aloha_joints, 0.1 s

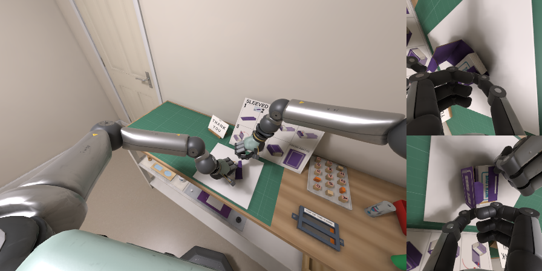R joints 98 26 -112 85 -60 17 58, 586 -95 101, -2 24 -97, -5 97 24, 0, tips 0 0 145, 23 11 108, 0 12 109, -23 11 108. L joints 73 31 -96 114 -50 -38 114, 506 -19 53, 41 -37 -83, -61 56 -55, 0, tips 0 0 145, 23 -11 108, 0 -12 109, -23 -11 108. Torso joints 796. Base. Camera 134 18 666, 70 15 -70, 21 -98 0
[1.275, 0.533, -1.678, 1.983, -0.867, -0.662, 1.986, 0.00, 0.000, 0.000, 0.145, 0.023, -0.011, 0.108, 0.000, -0.012, 0.109, -0.023, -0.011, 0.108, 1.711, 0.456, -1.959, 1.478, -1.053, 0.297, 1.010, 0.00, 0.000, 0.000, 0.145, 0.023, 0.011, 0.108, 0.000, 0.012, 0.109, -0.023, 0.011, 0.108, 0.796, 0.000, 0.000, 0.000]

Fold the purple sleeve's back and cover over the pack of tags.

[1.269, 0.530, -1.685, 1.970, -0.862, -0.655, 1.972, 0.06, 0.000, 0.013, 0.150, 0.023, -0.011, 0.108, 0.000, -0.012, 0.109, -0.023, -0.011, 0.108, 1.711, 0.454, -1.961, 1.471, -1.053, 0.300, 1.006, 0.00, 0.000, 0.001, 0.144, 0.023, 0.011, 0.108, 0.000, 0.011, 0.109, -0.023, 0.011, 0.109, 0.796, 0.000, 0.000, 0.000]
